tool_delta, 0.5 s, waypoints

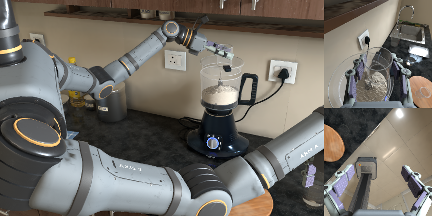R 342 510 533, 0 100 0, 32 0 -95, 106. L 231 367 1162, 93 37 -3, -3 0 -100, 56. Camera 801, -1 45 89, 100 3 0

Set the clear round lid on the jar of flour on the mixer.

R499500500500500500500 L498499501501500500490
